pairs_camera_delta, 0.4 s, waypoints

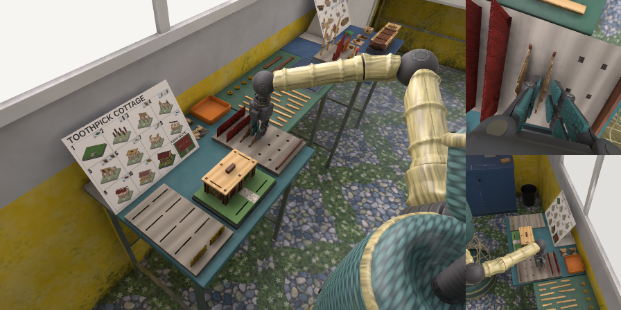R 105 -96 1239, -3 69 72, 79 45 -40, 21. Camera 890, 3 -69 -72

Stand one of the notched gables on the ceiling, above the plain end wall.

position x=+0 y=+4 z=+5
